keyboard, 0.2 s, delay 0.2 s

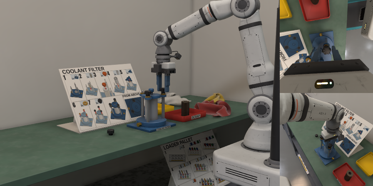R 102 232 1566, 0 100 -1, 65 -1 -76, 36. Camera 401, 0 16 99, 100 1 0

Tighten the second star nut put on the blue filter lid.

> q24
